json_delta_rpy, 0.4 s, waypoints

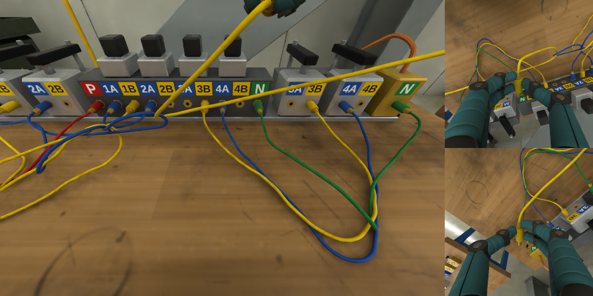R 349 -286 208, -1 0 -100, 70 71 -1, 6, tips 0 -11 144, 12 11 146, -12 13 146. L 351 -36 208, -1 1 -100, 39 92 0, 6, tips 0 12 144, 12 -11 146, -12 -12 146. Base. Head 0 43. Camera 192 0 202, 73 0 -68, 0 -100 0

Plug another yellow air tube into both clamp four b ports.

{"right": {"position": {"x": -1.1, "y": 0.4, "z": 0.6}, "rotation": {"roll": -0.1, "pitch": -0.1, "yaw": 0.0}, "grip": 0.00, "thumb": {"thumb_x": 0.0, "thumb_y": 26.7, "thumb_z": -15.8}, "index": {"index_x": 0.0, "index_y": -20.3, "index_z": -10.3}, "middle": {"middle_x": 0.0, "middle_y": -20.4, "middle_z": -9.4}}, "left": {"position": {"x": -1.1, "y": 0.4, "z": 0.4}, "rotation": {"roll": -0.1, "pitch": -0.1, "yaw": 0.0}, "grip": 0.00, "thumb": {"thumb_x": 0.0, "thumb_y": -25.5, "thumb_z": -14.5}, "index": {"index_x": 0.0, "index_y": 19.6, "index_z": -9.7}, "middle": {"middle_x": 0.0, "middle_y": 21.6, "middle_z": -9.9}}, "base": {"forward": -0.2, "left": 0.0, "turn_left": 0.0}, "head": {"pan": 0.9, "tilt": -0.8}}
